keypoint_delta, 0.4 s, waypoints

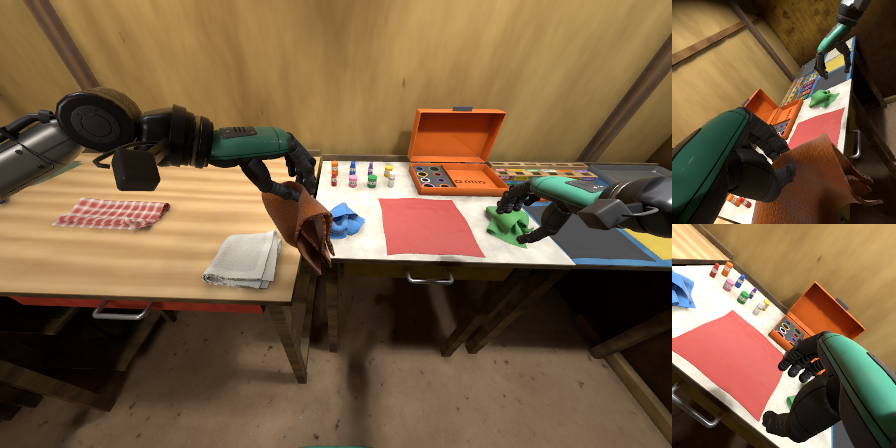R 336 279 319, -5 95 29, -13 -30 95, 50, tips 15 14 124, 21 79 125, 4 80 125, -13 80 122, -28 82 109. L -58 198 299, 38 90 20, -81 43 -41, 5, tips 15 -41 122, 19 -62 126, 3 -61 125, -13 -55 123, -28 -56 109. Base. Head 0 32. Camera 1261, 0 66 75, 100 0 0

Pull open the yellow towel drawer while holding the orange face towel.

R499500501499498503500501495t500500500i500501500m500500500r500501500l500500500 L498500501505498501497502497t505474487i501521492m501510496r500502499l500499500 B498492500 E500500
